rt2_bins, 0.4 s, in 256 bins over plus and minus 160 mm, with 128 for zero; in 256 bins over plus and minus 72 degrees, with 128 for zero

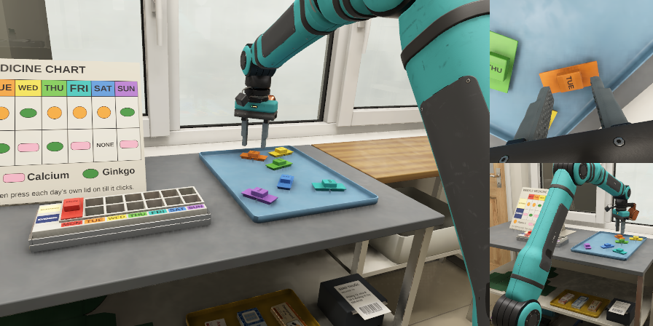R 923 -179 52, 0 0 -100, 71 70 0, 44. Camera 109 324 331, 81 -48 -34, -49 -87 5

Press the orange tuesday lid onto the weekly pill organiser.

0 127 127 115 128 128 128 153
